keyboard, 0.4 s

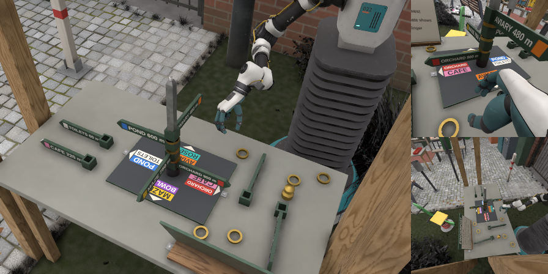R 143 1081 1051, 12 89 -44, -93 -5 -37, 42, tips 15 19 124, 24 75 125, 6 76 125, -10 40 66, -21 39 60. Base. Camera 1187, 3 73 68, 100 -4 0

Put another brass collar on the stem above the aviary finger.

> d26 f36 w2 k4 q10 l5
